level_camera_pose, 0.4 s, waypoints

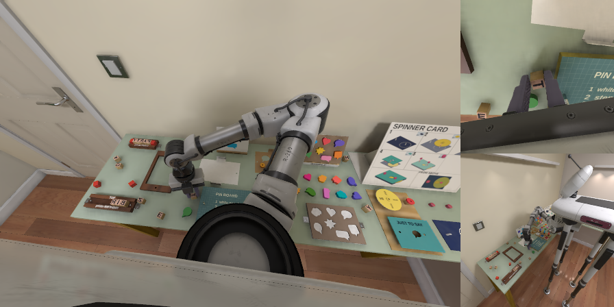R -145 579 222, 3 99 -15, 98 0 20, 23. Base. Head 7 54. Camera 604, 0 81 58, 100 0 0
R464645306503599485598500520023 B500500500 E500500

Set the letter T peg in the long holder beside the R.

R464643306503599485598500520000
